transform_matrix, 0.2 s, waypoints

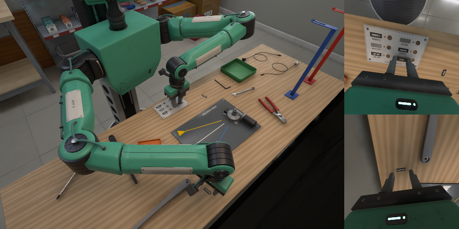R 726 -186 34, 0 1 -100, -100 -4 0, 42. L 369 38 24, 0 0 -100, 16 99 0, 27. Base. Camera 798 -430 694, -45 46 -77, 72 69 -2
right matrix: 0.043 -0.999 0.003 0.726 -0.999 -0.043 0.009 -0.186 -0.009 -0.004 -1.000 0.034; gripper: 0.042
left matrix: -0.988 0.155 0.000 0.369 0.155 0.988 0.003 0.038 0.000 0.003 -1.000 0.024; gripper: 0.027
base: 0.000 0.000 0.000

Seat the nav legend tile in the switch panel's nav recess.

left matrix: -0.988 0.155 0.000 0.369 0.155 0.988 0.003 0.039 0.000 0.003 -1.000 0.018; gripper: 0.021
